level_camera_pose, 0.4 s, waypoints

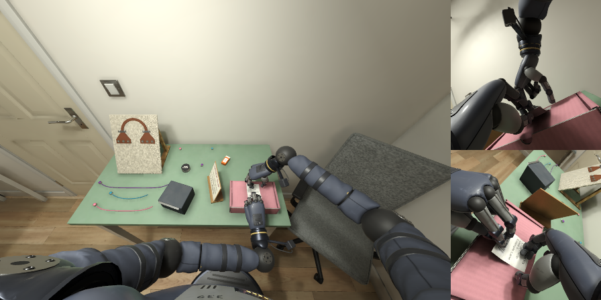R 150 632 362, 15 99 0, -98 15 10, 29, tips 15 24 124, 24 68 125, 6 69 125, -10 40 66, -21 39 60. L 130 625 297, 0 53 85, 10 84 -53, 0, tips 14 -40 124, 24 -51 125, 6 -53 125, -10 -43 56, -22 -42 51. Base. Head 8 47. Camera 714, 0 73 68, 100 0 0
R538658341515599500402515510029t500500500i500500500m500500500r500500500l500500500 L533656324500553585510584447000t500500500i500500500m500500500r500500500l500500500 B500500500 E500500

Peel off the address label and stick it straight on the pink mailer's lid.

R538659341516599500402516510032i501504501m500501501r500500499 L533655325500553585510584447003t500504500i500496500m500495500 E499500
